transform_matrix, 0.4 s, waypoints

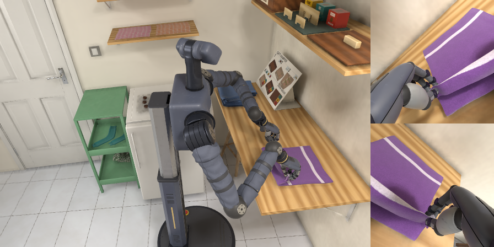R 488 -82 72, -1 0 -100, 99 17 -1, 1, tips 13 36 124, 21 50 125, 5 54 125, -13 47 122, -27 49 109. L 451 163 71, -1 1 -100, -100 -9 1, 0, tips 19 -48 120, 24 -62 126, 4 -56 124, -12 -53 122, -27 -55 109. Base. Camera 110 -1043 1103, -9 80 -59, 100 6 -7
right matrix: -0.165 0.986 -0.011 0.488 0.986 0.165 0.000 -0.082 0.002 -0.010 -1.000 0.072; gripper: 0.001; thumb: 0.013 0.036 0.124; index: 0.021 0.050 0.125; middle: 0.005 0.054 0.125; ring: -0.013 0.047 0.122; little: -0.027 0.049 0.109
left matrix: 0.091 -0.996 -0.014 0.451 -0.996 -0.091 0.009 0.163 -0.010 0.014 -1.000 0.071; gripper: 0.000; thumb: 0.019 -0.048 0.120; index: 0.024 -0.062 0.126; middle: 0.004 -0.056 0.124; ring: -0.012 -0.053 0.122; little: -0.027 -0.055 0.109
base: 0.000 0.000 0.000

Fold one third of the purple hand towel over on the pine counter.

right matrix: -0.180 0.984 0.005 0.521 0.984 0.180 0.002 -0.077 0.001 0.006 -1.000 0.036; gripper: 0.000; thumb: 0.020 0.075 0.104; index: 0.019 0.029 0.115; middle: 0.005 0.044 0.120
left matrix: 0.100 -0.995 0.003 0.483 -0.995 -0.100 -0.003 0.168 0.003 -0.003 -1.000 0.035; thumb: 0.019 -0.071 0.107; index: 0.020 -0.040 0.117; middle: 0.005 -0.047 0.120; little: -0.027 -0.054 0.109
